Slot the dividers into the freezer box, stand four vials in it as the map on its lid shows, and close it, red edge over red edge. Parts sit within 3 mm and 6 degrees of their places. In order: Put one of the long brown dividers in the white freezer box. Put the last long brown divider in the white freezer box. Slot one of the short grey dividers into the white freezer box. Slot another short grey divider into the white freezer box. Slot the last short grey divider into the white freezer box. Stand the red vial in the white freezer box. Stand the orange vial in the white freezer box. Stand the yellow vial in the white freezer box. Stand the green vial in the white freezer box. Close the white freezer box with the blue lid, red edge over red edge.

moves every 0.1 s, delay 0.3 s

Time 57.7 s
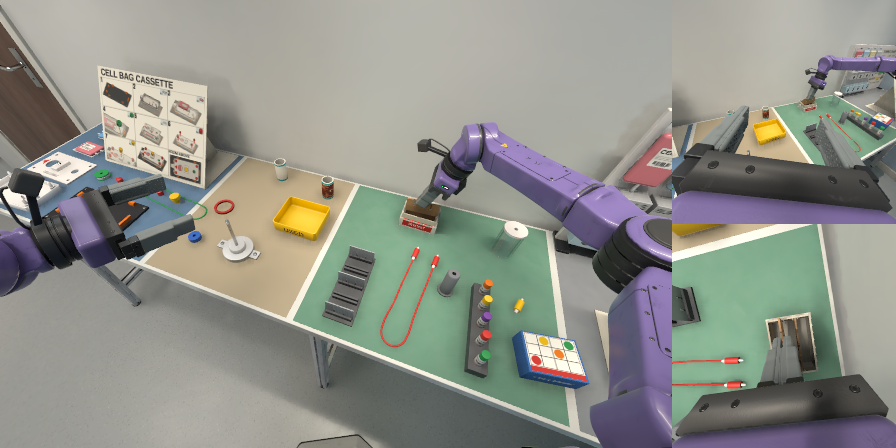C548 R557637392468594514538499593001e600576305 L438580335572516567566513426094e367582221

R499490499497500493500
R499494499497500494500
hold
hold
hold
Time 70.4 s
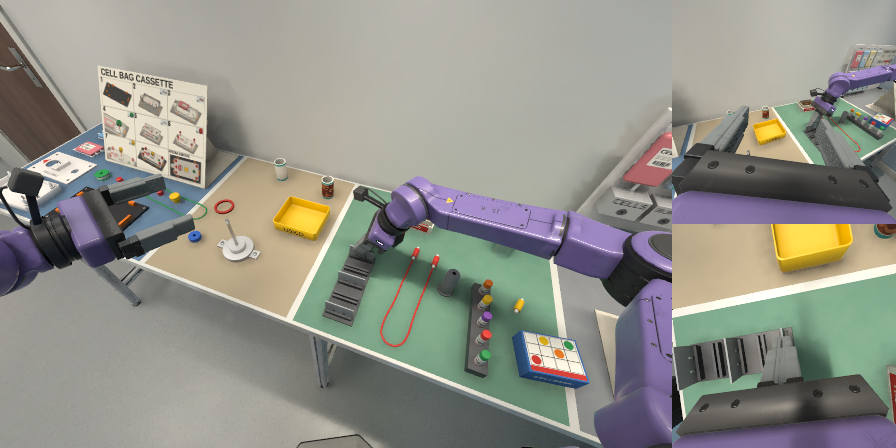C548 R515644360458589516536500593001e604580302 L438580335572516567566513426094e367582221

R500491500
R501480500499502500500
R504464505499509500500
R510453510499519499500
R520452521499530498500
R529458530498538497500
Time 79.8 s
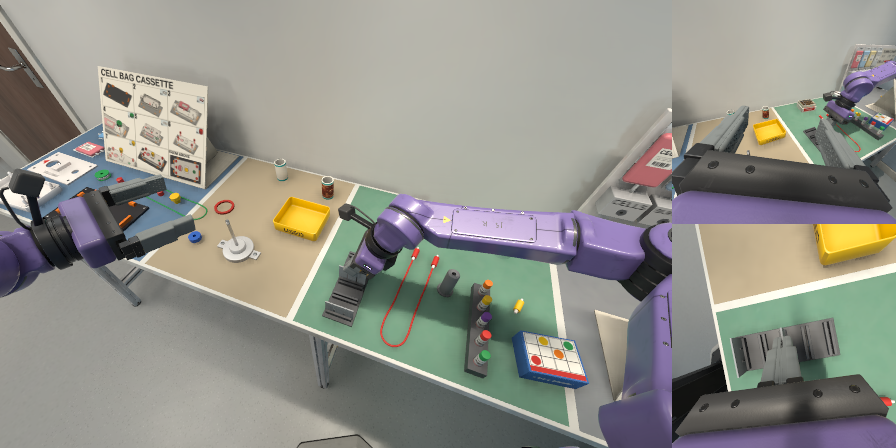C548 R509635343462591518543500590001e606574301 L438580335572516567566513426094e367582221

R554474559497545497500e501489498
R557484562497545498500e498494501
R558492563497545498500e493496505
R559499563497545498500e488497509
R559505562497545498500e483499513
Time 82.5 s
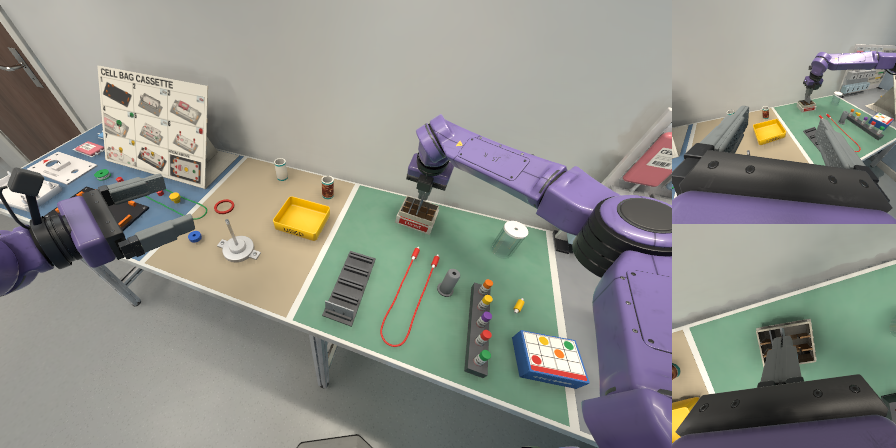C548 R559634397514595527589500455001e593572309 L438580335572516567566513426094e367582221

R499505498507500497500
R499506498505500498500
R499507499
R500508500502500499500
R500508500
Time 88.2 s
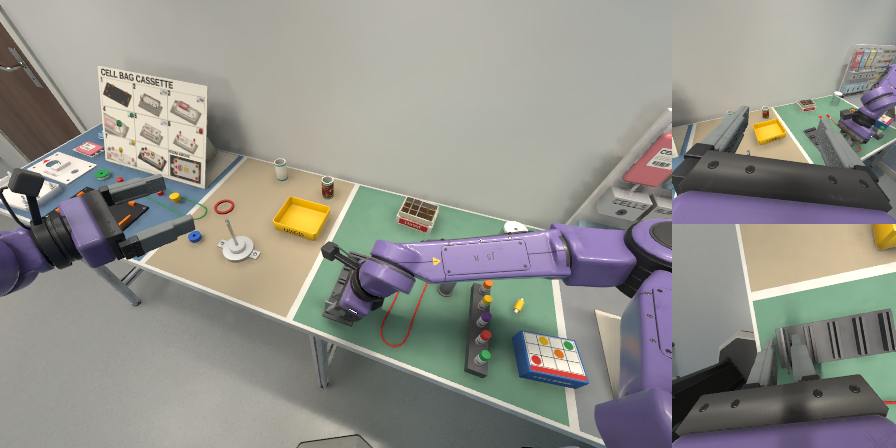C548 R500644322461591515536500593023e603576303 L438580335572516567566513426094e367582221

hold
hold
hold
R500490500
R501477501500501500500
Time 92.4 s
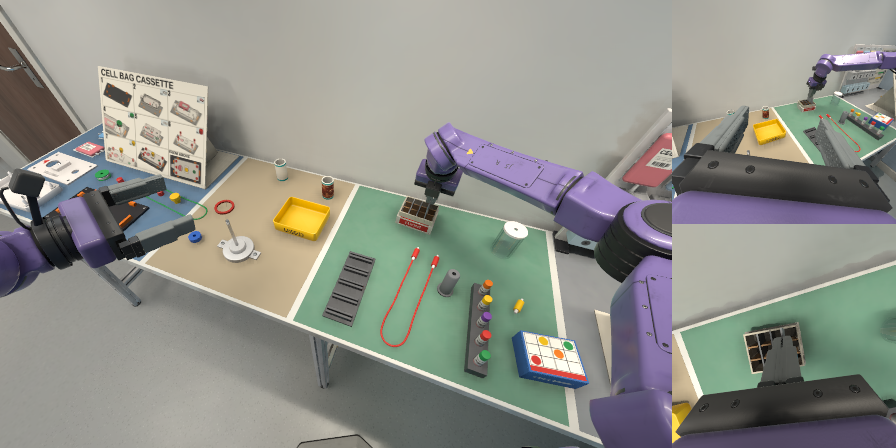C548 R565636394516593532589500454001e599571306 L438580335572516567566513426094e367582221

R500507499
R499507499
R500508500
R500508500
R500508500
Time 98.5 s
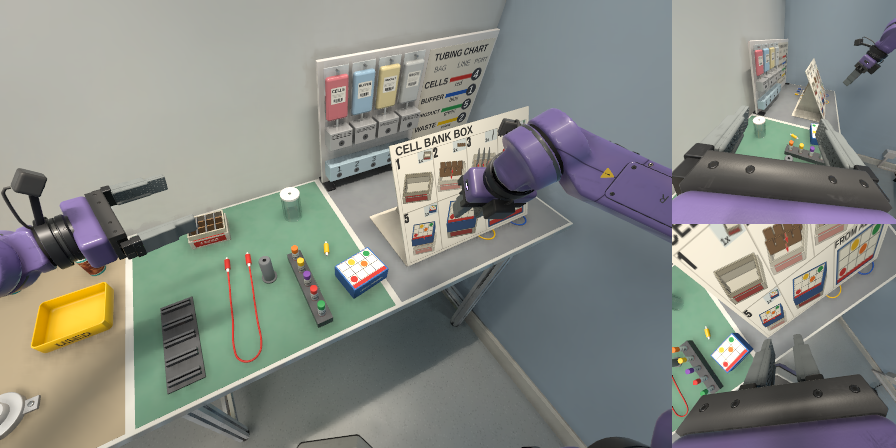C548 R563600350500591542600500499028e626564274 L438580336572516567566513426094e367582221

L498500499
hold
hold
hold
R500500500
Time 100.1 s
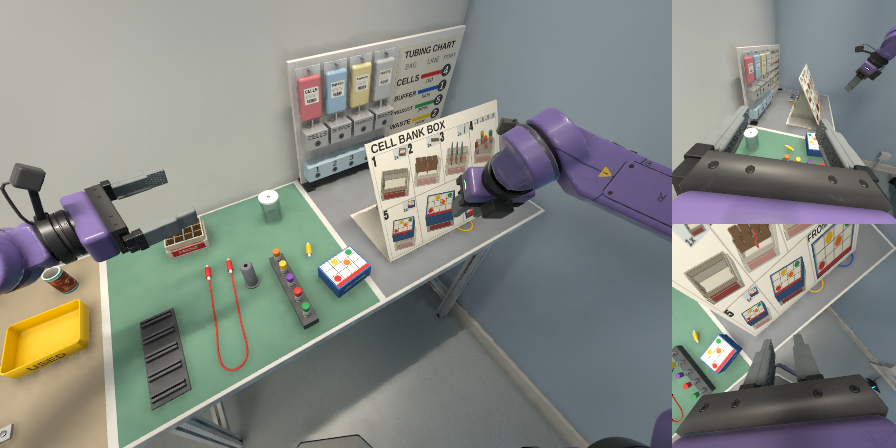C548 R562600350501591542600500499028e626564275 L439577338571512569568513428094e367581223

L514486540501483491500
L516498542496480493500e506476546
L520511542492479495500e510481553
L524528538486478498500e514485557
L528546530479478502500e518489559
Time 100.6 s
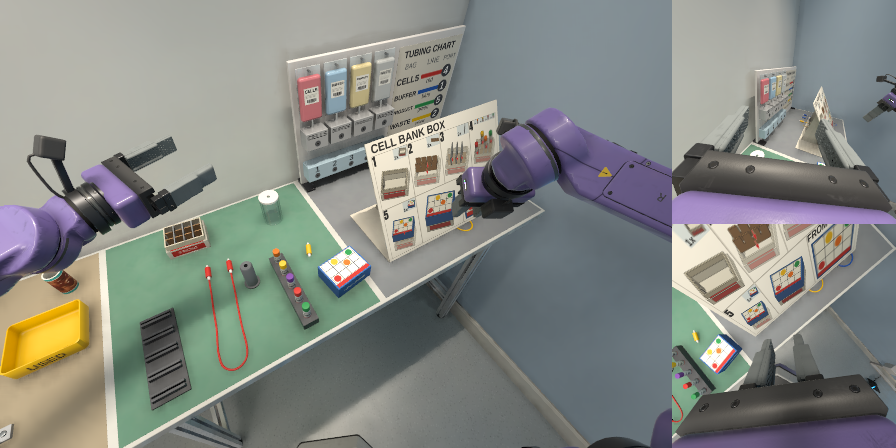C548 R562600350501591542600500499028e626564275 L444568353557500582582506443094e367567237

L533563518472480506500e522495560
L537576503466484510500e527501560
L542584485462489513500e529506557
L545585468459494515500e530512553
L545580453459499516500e530516547
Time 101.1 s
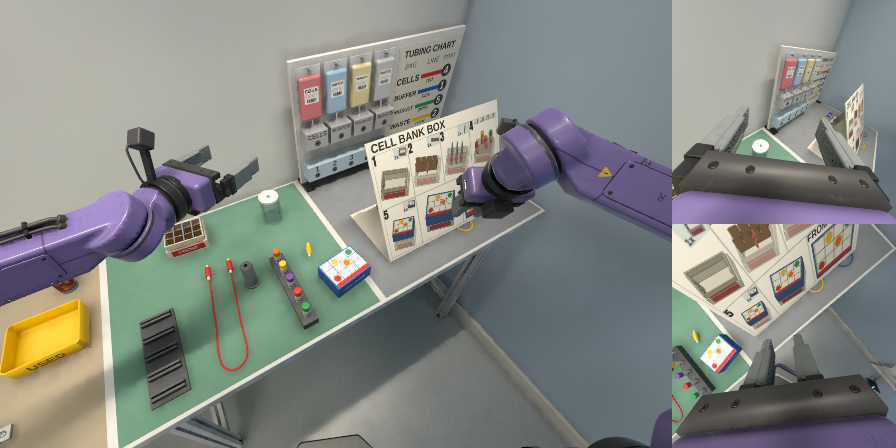C548 R562600350501591542600500499028e626564274 L455585364532526591595497468094e374563260

L543572442460503516500e531518542
L539560437462507514500e529519535
L534547439466508512500e526517529
L527534445472509509500e520515521
L519523456479507507500e515512515
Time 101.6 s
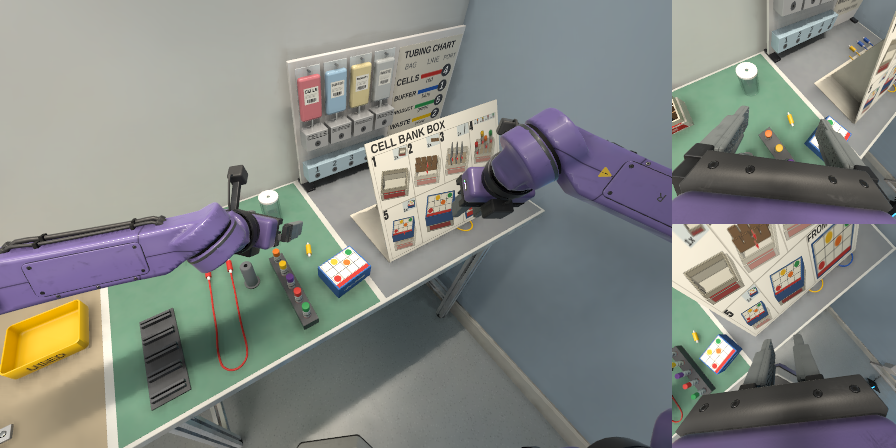C548 R562600350501591542600500499028e626564274 L472617347519574564596501471094e385569279

L512513471486505504500
L506507484
hold
hold
hold
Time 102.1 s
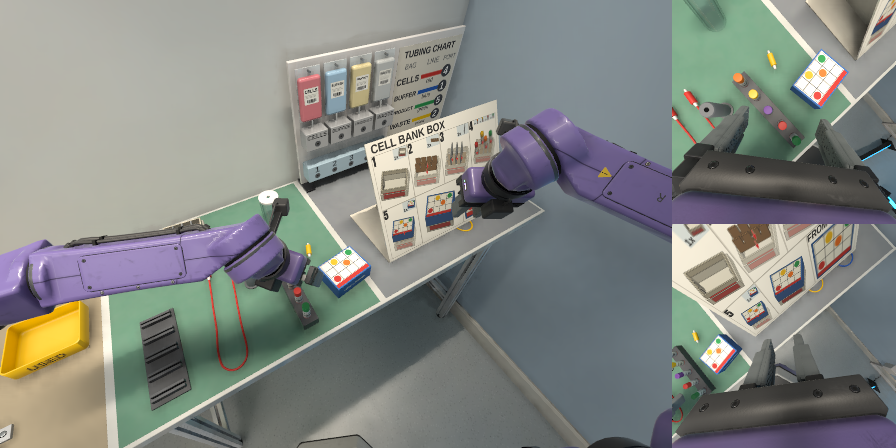C548 R562600350501591542600500499028e626564275 L480626331516591539593500462094e391573285

hold
L500505500500500500460
L499510500500501500460
L499514499500501500460
L498515499500501500473
L499518499
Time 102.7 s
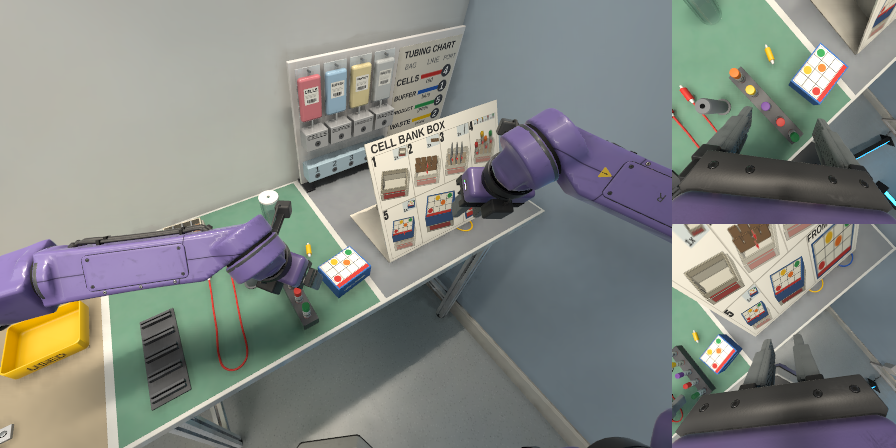C548 R562600350501591542600500499028e626564275 L481627330516591538592500462070e392574285

L499521500
L500523500
L500524500
L500522500
L500519499
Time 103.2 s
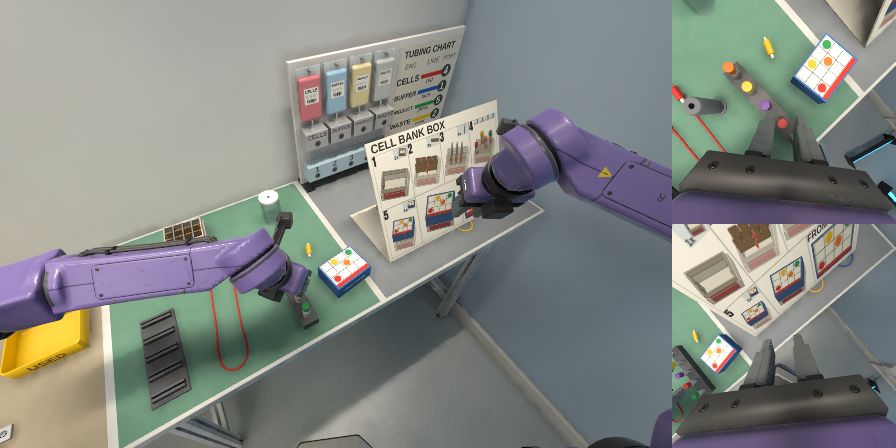C548 R562600350501591542600500499028e626564275 L480635330516591537592500461028e391577285

L500512500
hold
hold
L499501500500500500472
hold
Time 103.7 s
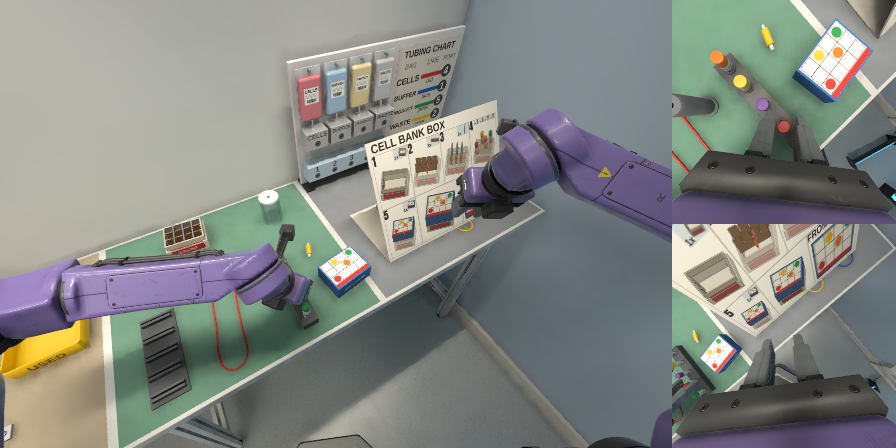C548 R562600350501591542600500499028e626564274 L480642330516591538592500461028e392580285

hold
hold
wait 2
L500490500
L499478500499499500500
L496458502500497500500
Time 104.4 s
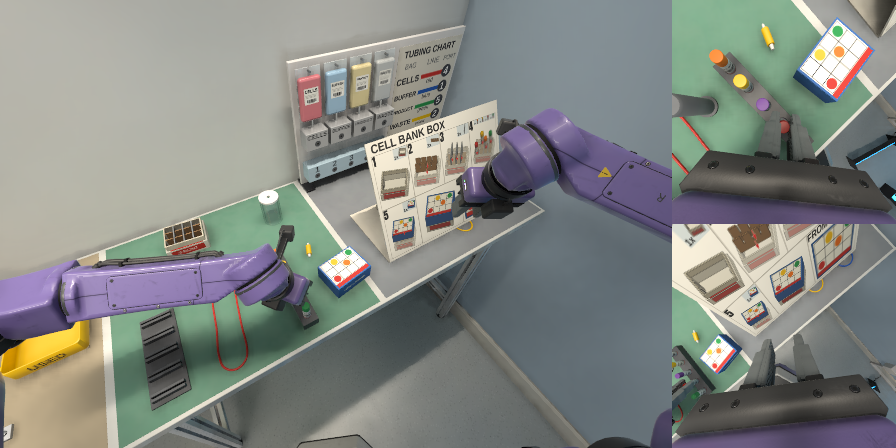C548 R562600350501591542600500499028e626564275 L480642330516591538592500461015e392581285

L488445505500494500500
L470445513500490500500e485476486
L450454521500486500500e476482476
L435466528499484500500e472489470
L426474532500483500500
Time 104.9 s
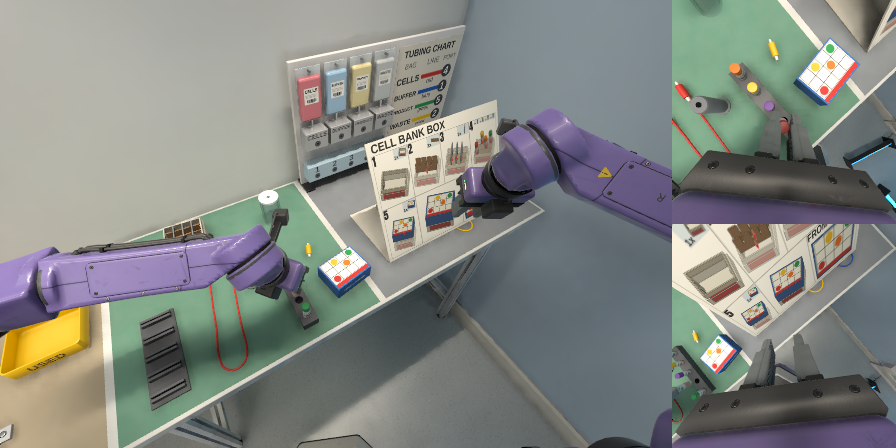C548 R562600350501591542600500499028e626564275 L477627331514591538594500466015e389573283

L423482533500483501500
L422488533500484501500
L422494533500484501500
L422498533500484501500
L422502533500484500500
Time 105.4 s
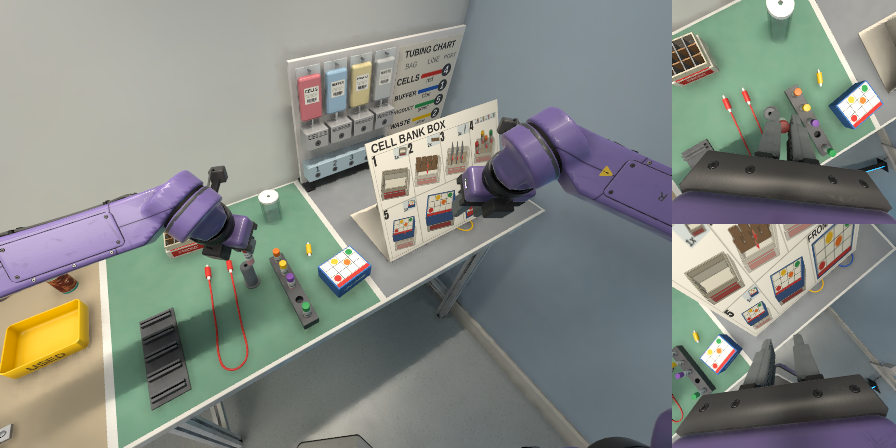C548 R562600350501591542600500499028e626564275 L449616343505591540599500487015e379569271

L421504534500484500500
L421508533501484500500
L423512532501483501500e498509498
L431516528501483501500e500509501
L442520524500484501500
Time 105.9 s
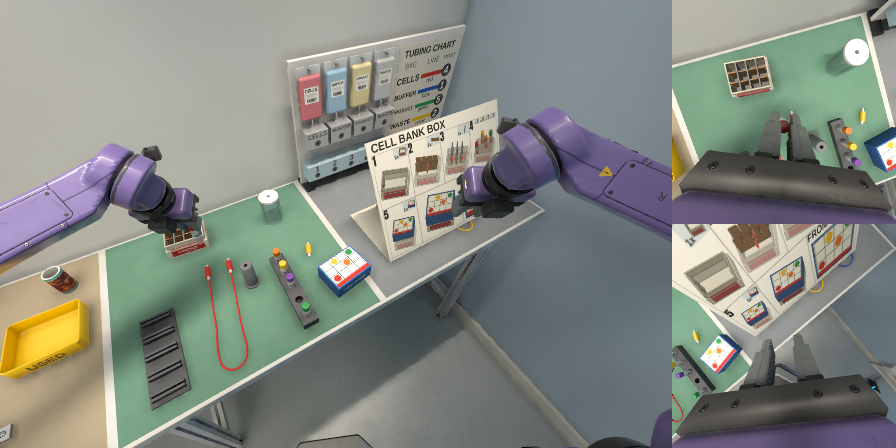C548 R562600350501591542600500499028e626564275 L421616356498592540600499507015e375570265

L460522516500488501500
L477521510501492501500
L490515504501495501500
hold
L500503500
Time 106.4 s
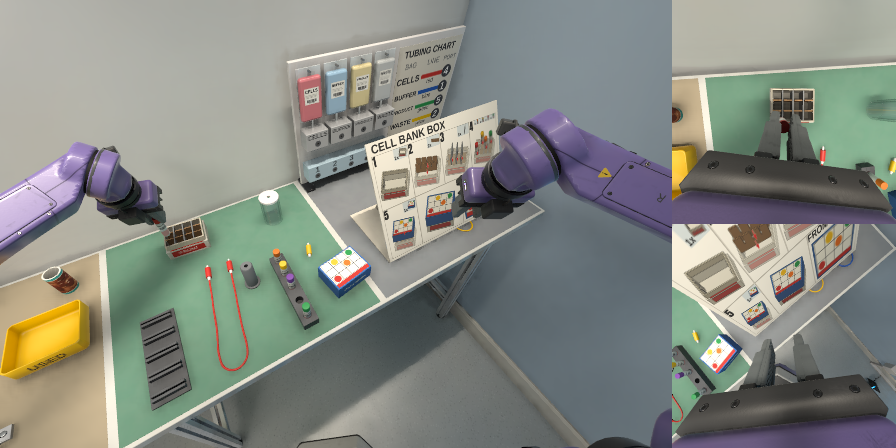C548 R562600350501591542600500499028e626564274 L396625366489592538596500528015e375573265

hold
L501501500
hold
hold
L501506499
L501512498
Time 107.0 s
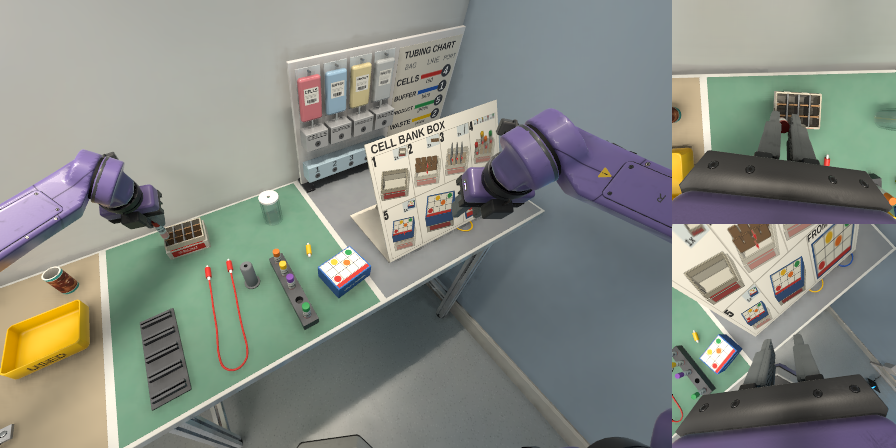C548 R562600350501591542600500499028e626564274 L395627366487591539595500531015e375574265

L501518498
L500521499
L500523500
L500524500
L500523500
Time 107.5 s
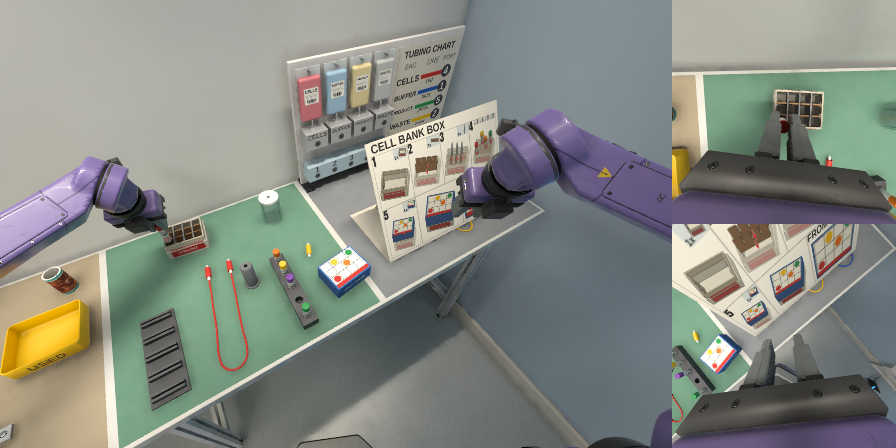C548 R562600350501591542600500499028e626564274 L396631366487591539595500531015e375576265

L500522500
L500518500
L500514500
hold
hold
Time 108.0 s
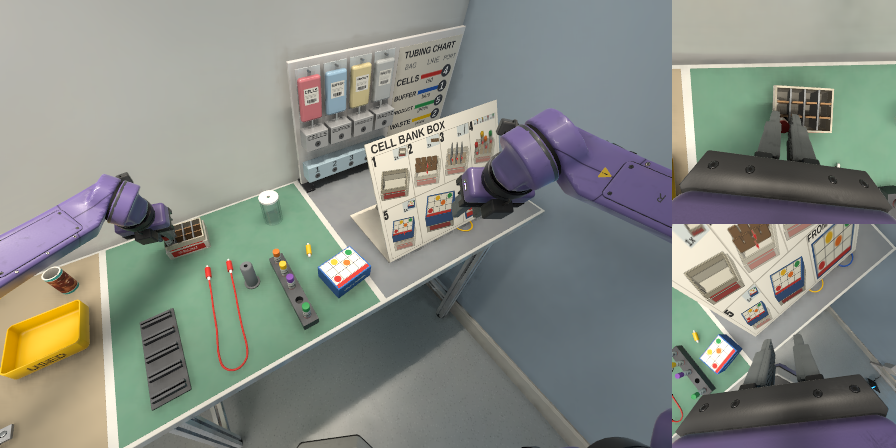C548 R562600350501591542600500499028e626564274 L396640366487591539595500530015e376578266

hold
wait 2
L500501500500500499514
L500501500500500499507
hold
L500500500500500500500
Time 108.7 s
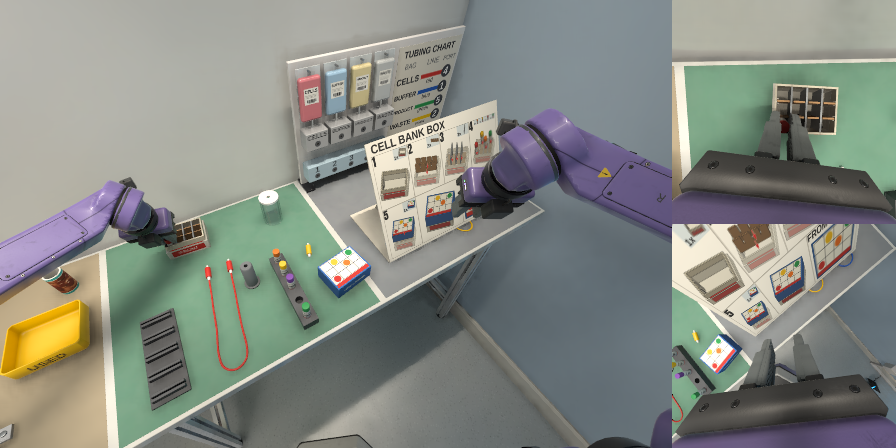C548 R562600350501591542600500499028e626564275 L396642366487591539595500530015e376579266

L500495500
L500486500
L507474499500503500500
L521464497500507500500
L540463494500511500500
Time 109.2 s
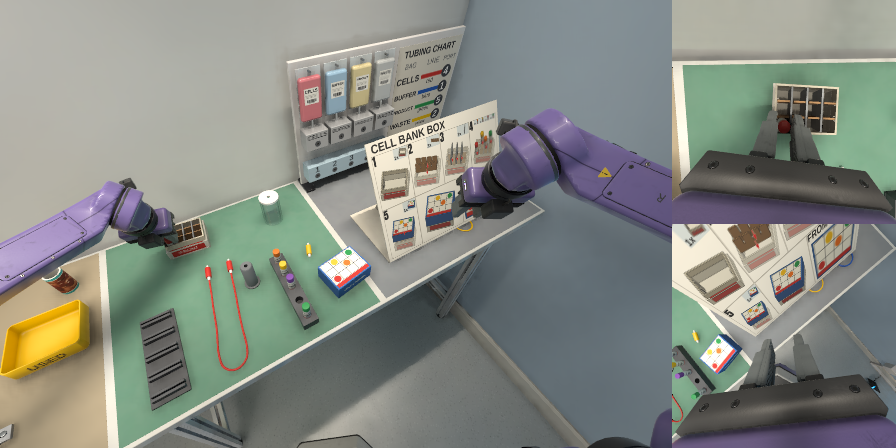C548 R562600350501591542600500499028e626564274 L396642366488591539595500530022e376579266

L558470492501514500500e504493506
L571480490501515500500e507496512
L578488489501515500500e511499517
L580493489501515500509
L581498488501514500500
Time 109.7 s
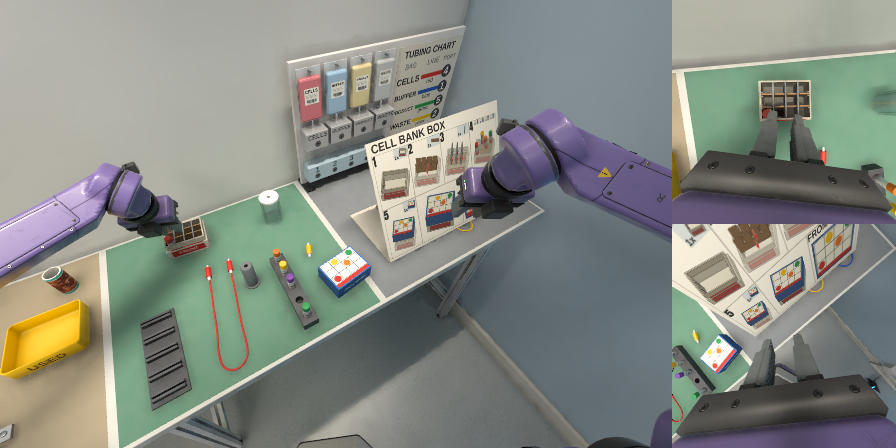C548 R562600350501591542600500499028e626564275 L408630364492591541598500519022e376575267

L581502488501515500500
L581505487501515500500
L576509488500515500500
L567512489500514499500
L552514492500512499500
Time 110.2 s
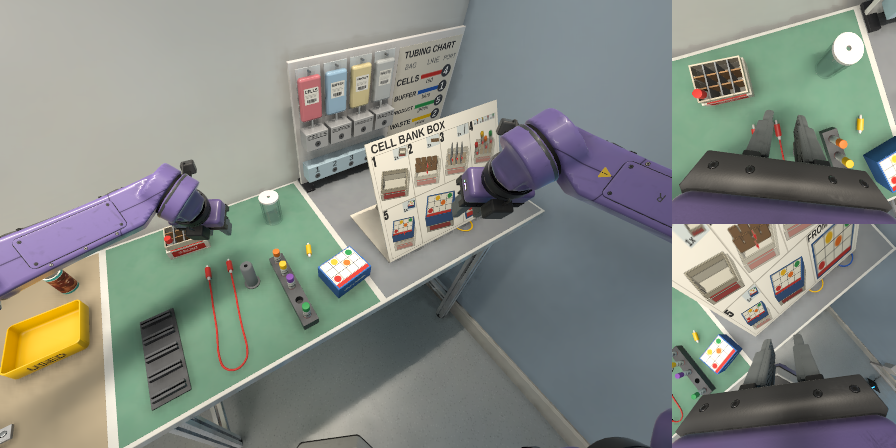C548 R562600350501591542600500499028e626564275 L440628360500590543600500499031e383574277

L536515494501510499500e513510512
L521512496501507499500e507510506
L510508498e504508503
L504503499
L501501500
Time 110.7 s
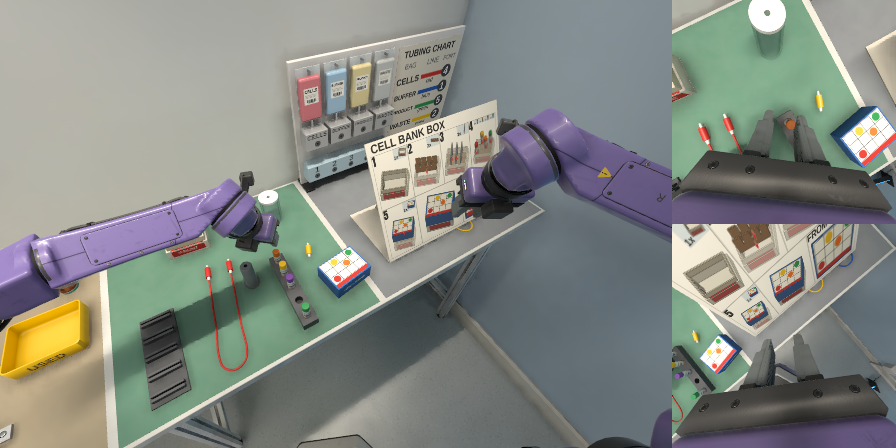C548 R562600350501591542600500499028e626564275 L463632356508590543598500482031e390577284

hold
hold
L500510500500500500497
L500519500
L500524499
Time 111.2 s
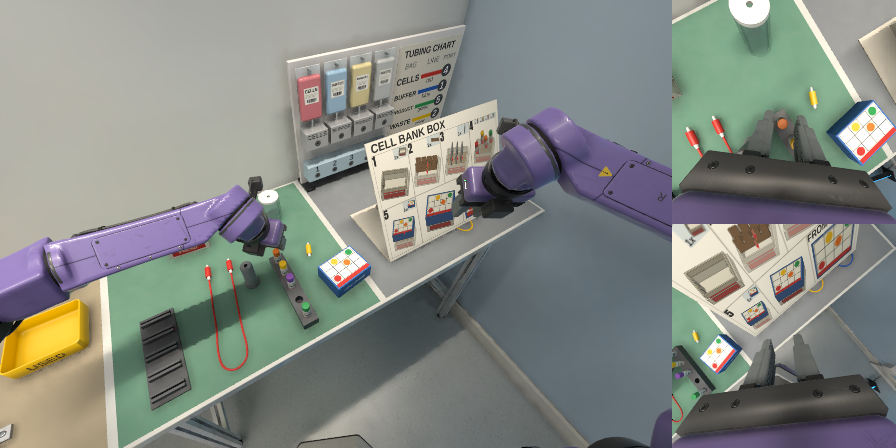C548 R562600350501591542600500499028e626564275 L465634356509590543598499479031e391578284

L500521499
L500514499
L500507500
hold
L500500500500500500472
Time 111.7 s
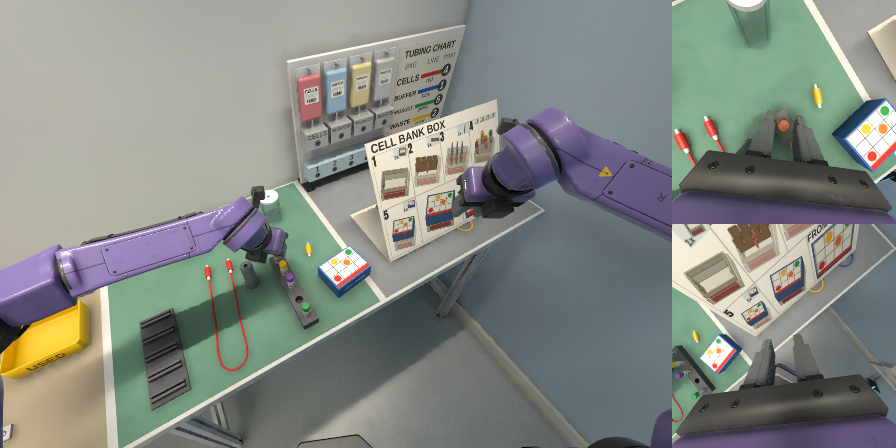C548 R562600350501591542600500499028e626564274 L465641356509590543598500479028e391581284

hold
L500500500
hold
hold
hold
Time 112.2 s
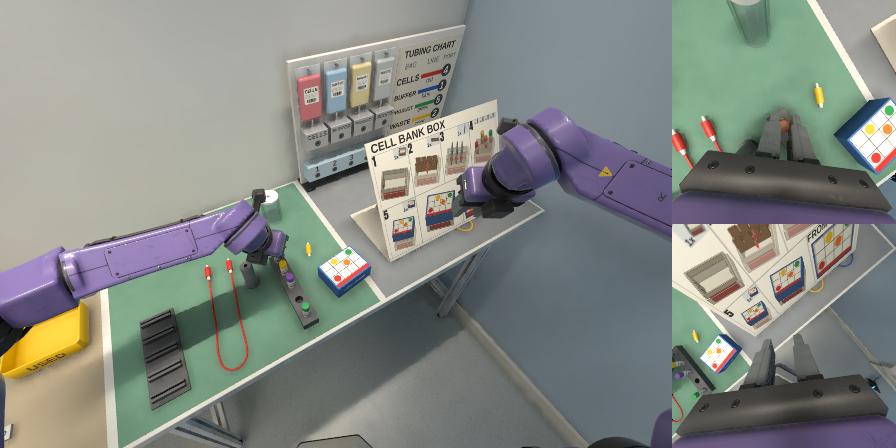C548 R562600350501591542600500499028e626564275 L465642356509590543598500479015e391581285

L500490500
L499478500
L494459502500497500500
L485447505500495501500
L467444511500491501500
L449451516500489500500
L434463521500487500500e481489481
L426475524500486500500
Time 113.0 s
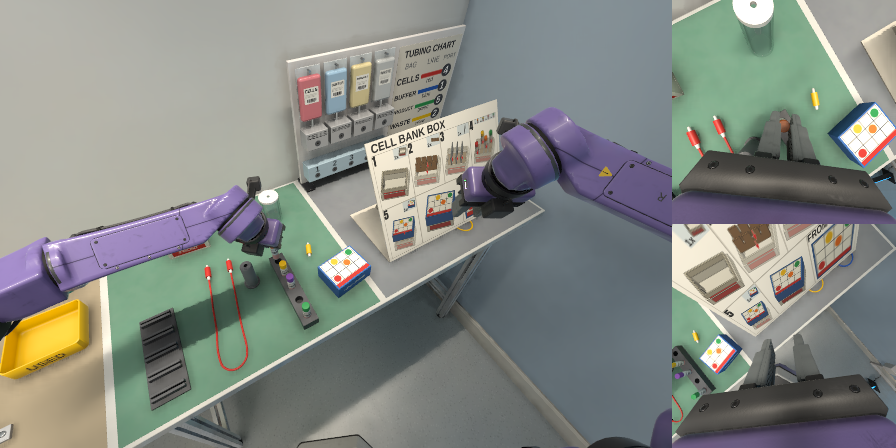C548 R562600350501591542600500499028e626564275 L462629357508590543598500482015e389574283

L421487525499486500500
L420496526500486500500
L420503526500486500500
L422509525500485501500
L430516522500486501500
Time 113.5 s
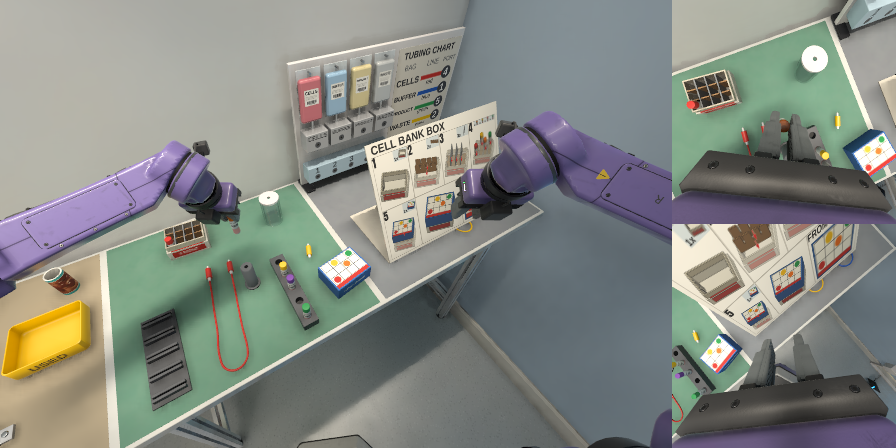C548 R562601350501591542600500499028e627564274 L436618365500590543600500500015e383572276

L441521518500487501500
L460523512501490501500
L477522507501493501500
L491516502
L497508501
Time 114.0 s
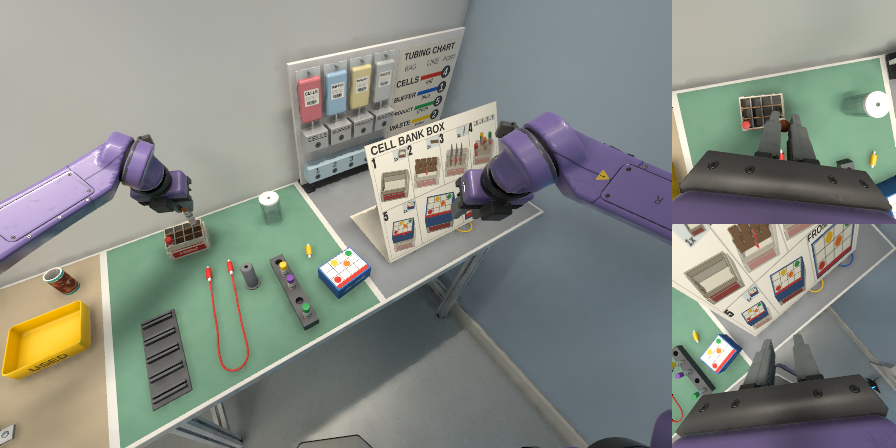C548 R562601350501591542600500499028e627564274 L408623374492590542598500519015e381574273

hold
hold
hold
L500505500
L500511499
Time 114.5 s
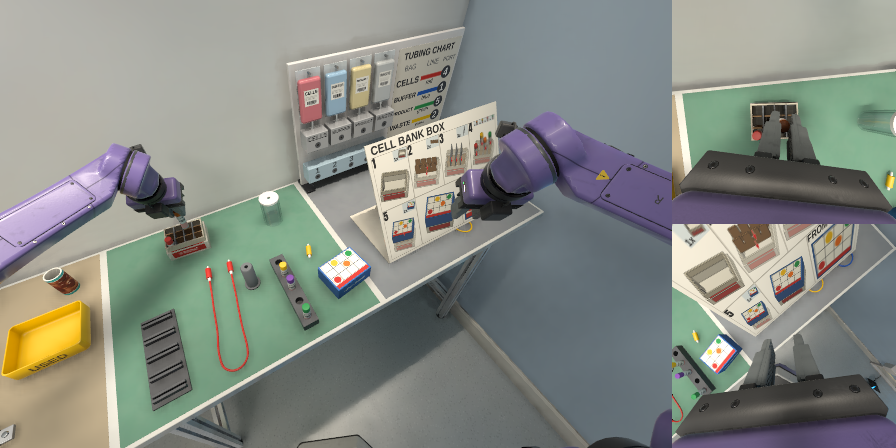C548 R562601350501591542600500499028e626564274 L404628376489590542597500523015e381575273

L500517499
L500520500
L500522500
L500524500
L500524499
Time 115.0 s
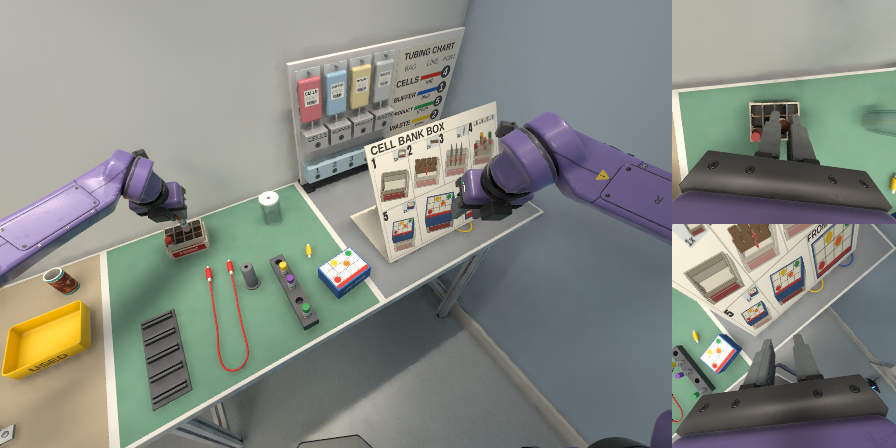C548 R562601350501591542600500499028e626564274 L404632375489590542597500523015e381576273

L500522500
L500518499
L500513500
L500508500
hold
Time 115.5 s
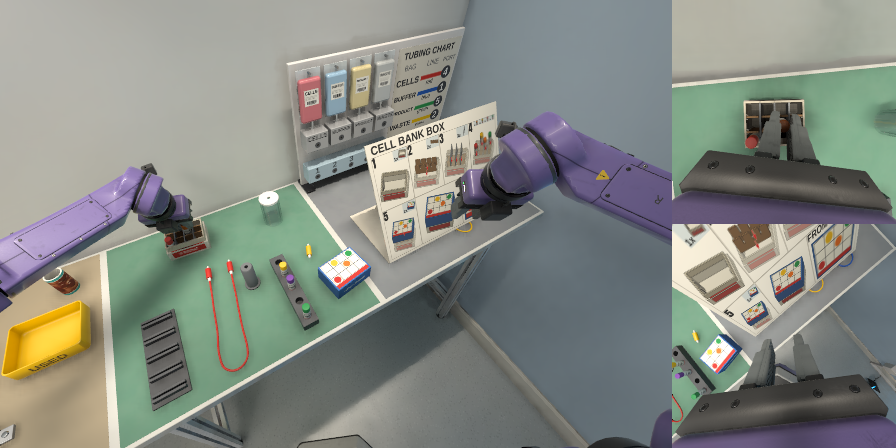C548 R562601350501591542600500499028e626564274 L404641375489590542597500523015e381580274

hold
hold
hold
L500501500500500499515
L499501500500500499507
L499501500
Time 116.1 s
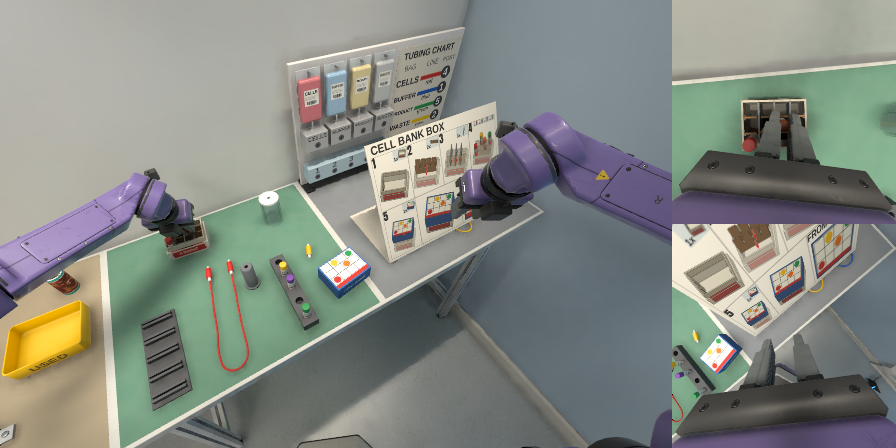C548 R562601350501591542600500499028e626564275 L404643376489590543597500523015e381581274

hold
L500494499
L500485500
L508473497500502500500
L521464492500507500500
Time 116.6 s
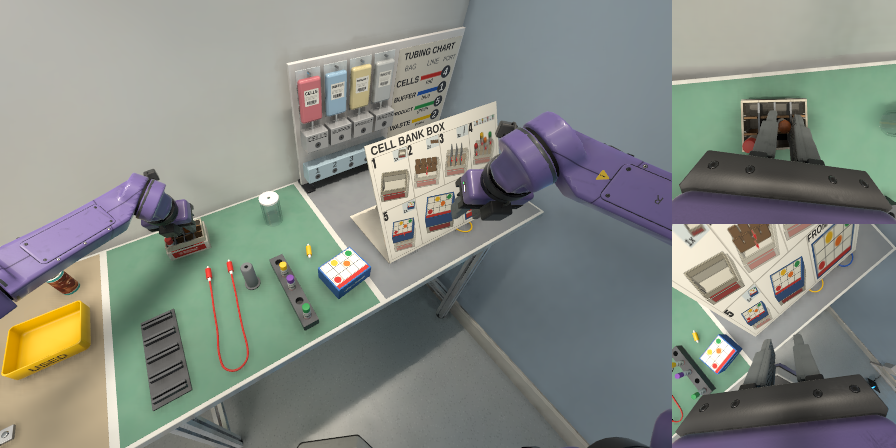C548 R562601350501591542600500499028e626564274 L404644375490590543597500523022e381581274

L539463484500511500500
L556470476500514500500
L568479471500514500508e500493500
L574488468499514500500e503497504
L577494467499514500500e506499508
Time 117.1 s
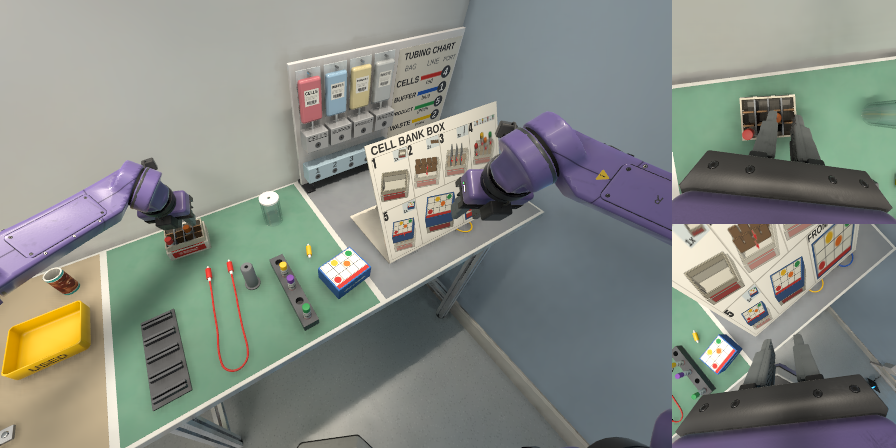C548 R562601350501591542600500499028e627564274 L411632373493590543599500516022e380576272

L578498467499514500500e510501513
L578502466500515500500e514502517
L578505466500515500500
L573509468500514500500
L564513471500513500500
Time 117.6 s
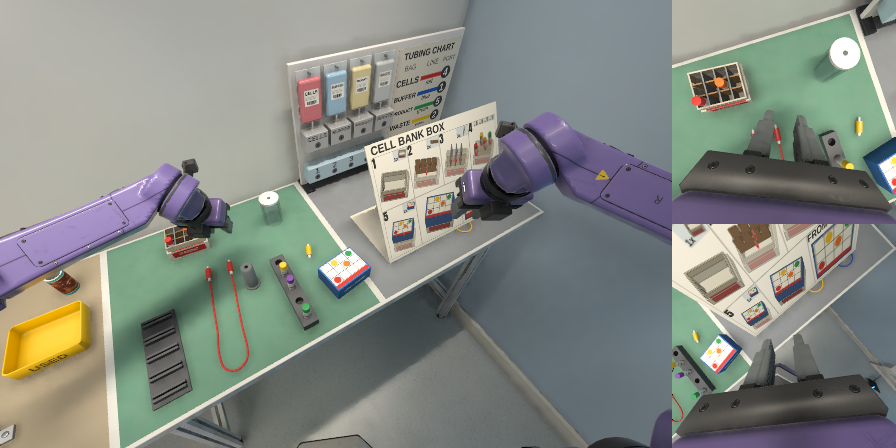C548 R562601350501591542600500499028e626564274 L440628360501590544600500497030e382575276

L550515478499511499500
L535516484500510499500
L521513491500507499500
L510509495
hold
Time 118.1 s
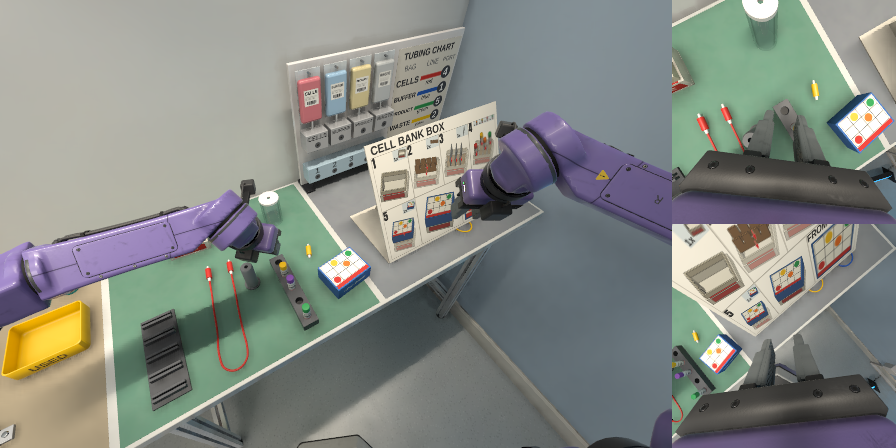C548 R562601350501591542600500499028e626564274 L466632349509590543598500479030e389577283

hold
hold
hold
L500510500
L500519500
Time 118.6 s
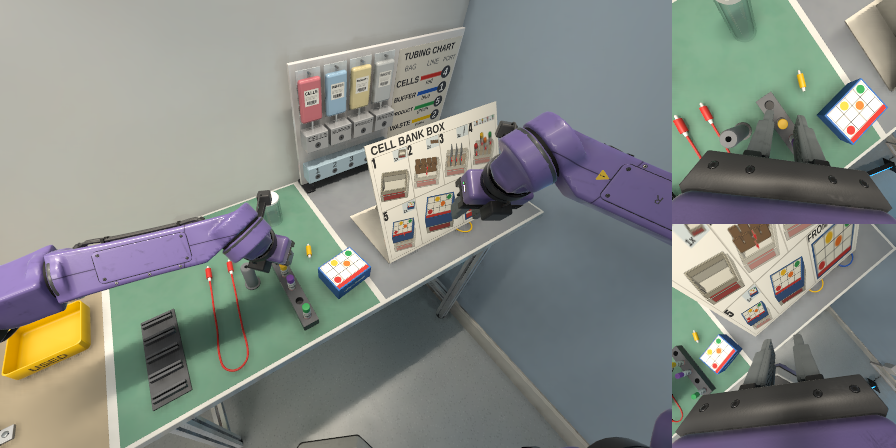C548 R562601350501591542600500499028e626564274 L470635347512590542597500474030e390578284

L500524499
L500520500
L500513500
hold
L500502500
L500501500500500500470
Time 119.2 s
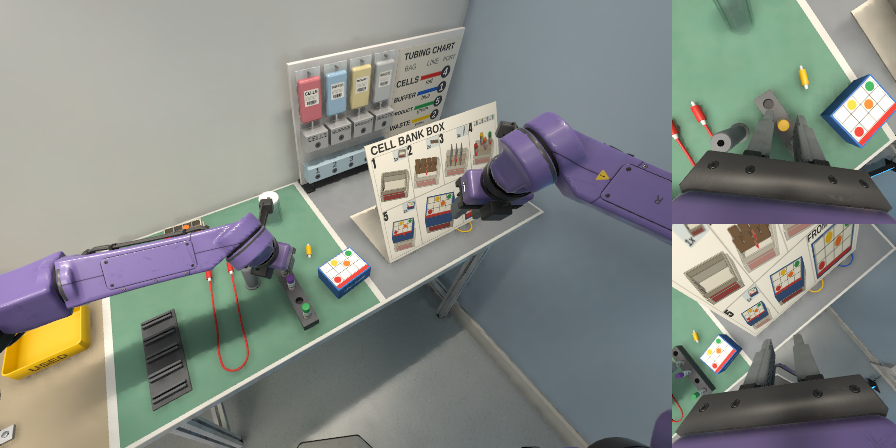C548 R562601350501591542600500499028e626564274 L470642347512590542597500474030e391581284

hold
hold
hold
hold
hold
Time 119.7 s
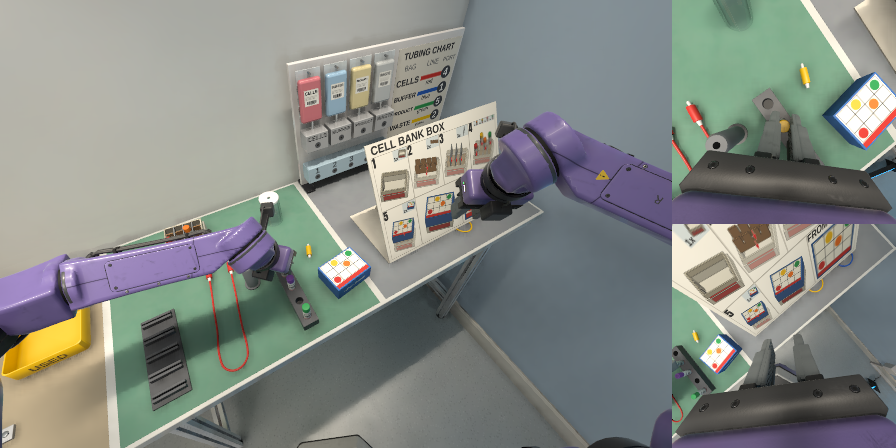C548 R562601350501591542600500499028e626564274 L470643347512590542597500474015e391581284

L500490500
L499478500
L493459503500496500500
L484445506500492500500
L469441512500487500500
L455446518499483500500
L439461524499480500500e484484483
L429476529500479500500e484492482
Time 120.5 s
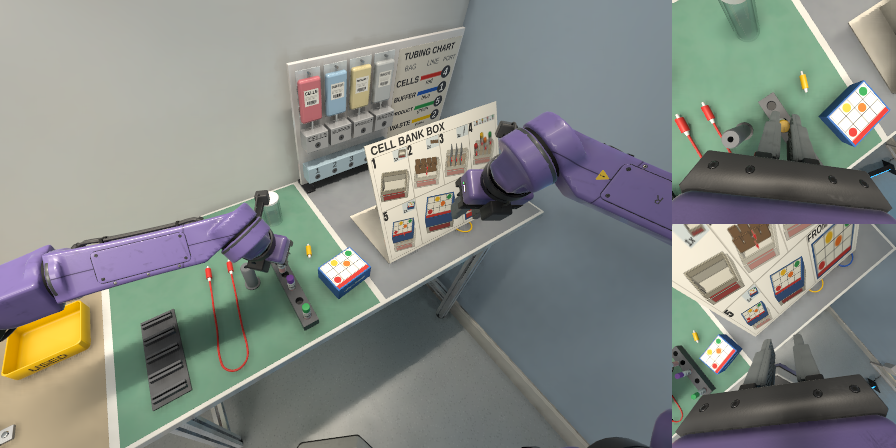C548 R562601350501591542600500499028e626564274 L467630348510590543598500479015e389574282

L423488531500479501500e484499482
L420494532500479501500
L420498532500479501500
L419502531500479501500
L420507531501478501500
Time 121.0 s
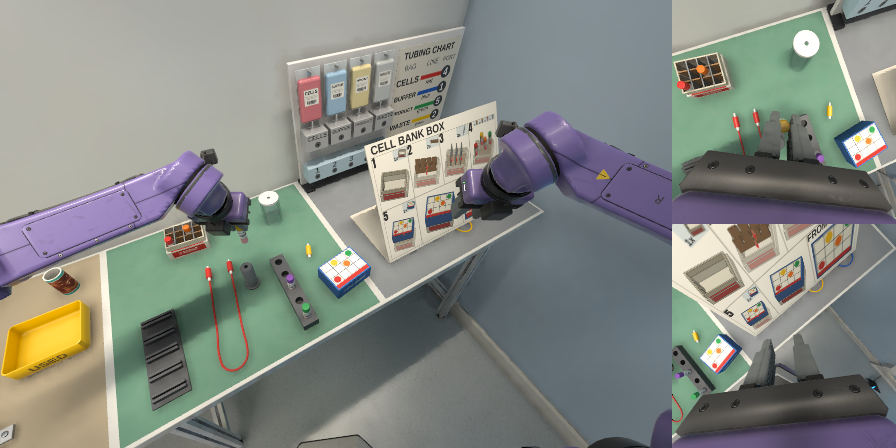C548 R562601350501591542600500499028e626564274 L442617358498590543600500506015e382570276

L421511530501478500500
L429516527501478500500
L440520522500480501500
L459522515500484501500
L477521509500489501500
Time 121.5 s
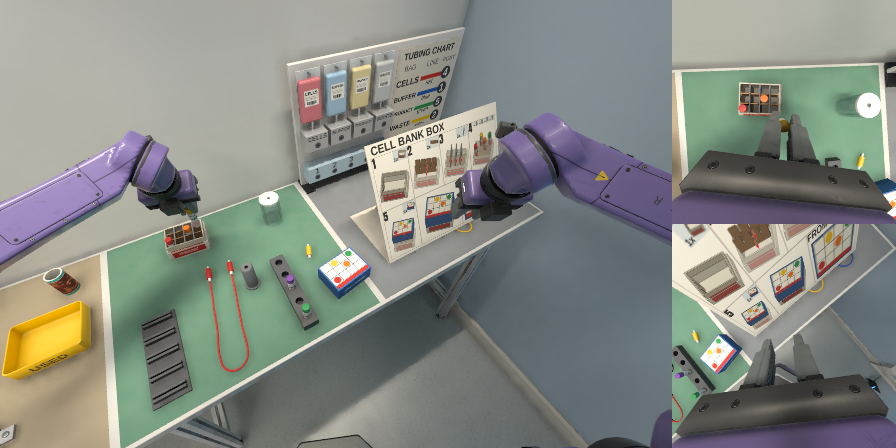C548 R562601350501591542600500499028e626564274 L411620371485590541594500535015e381571274

L490516504
hold
hold
hold
hold
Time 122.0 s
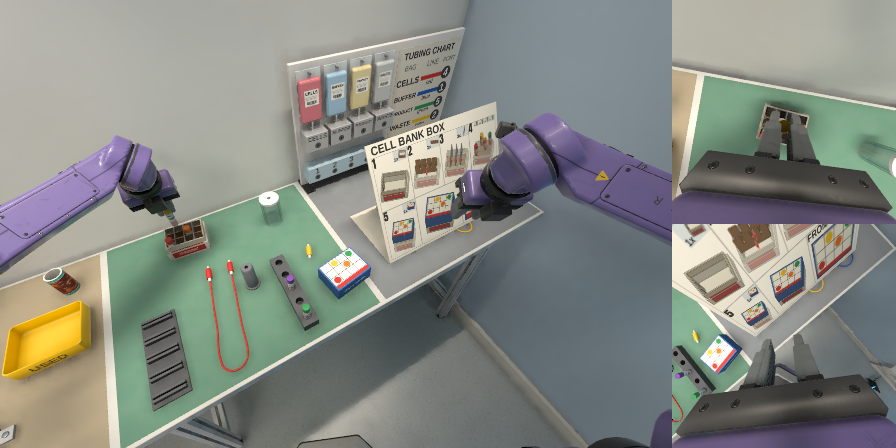C548 R562601350501591542600500499028e626564274 L397627376478590537586500551015e383574276

Re500505500 L499501504e502505502
L497503507
L497507507
L497511505501499500500
L499516502
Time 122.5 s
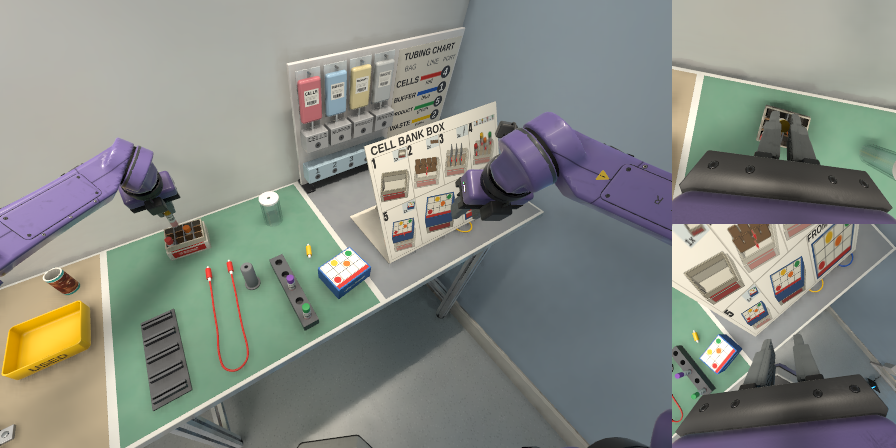C548 R562600350501591542600500499028e626564275 L396627377478590537586500551015e383574277

L500520500
L500522500
L500524500
L500524500
L500522500
